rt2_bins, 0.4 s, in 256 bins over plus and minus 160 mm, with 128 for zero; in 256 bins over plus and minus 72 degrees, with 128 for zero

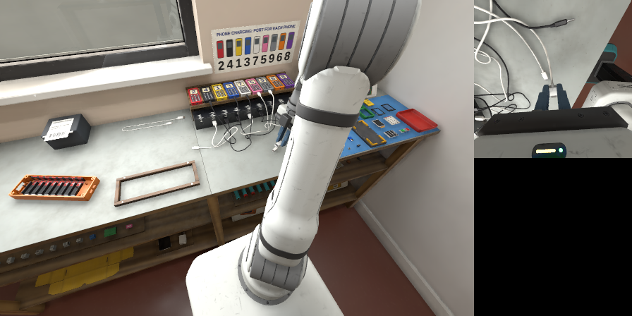R 392 -229 65, -5 25 -97, -98 -18 0, 15. Base. Camera -6 120 572, 59 -25 -77, -39 -92 0

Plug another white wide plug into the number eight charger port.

0 151 92 150 128 128 73 255 128 128 128
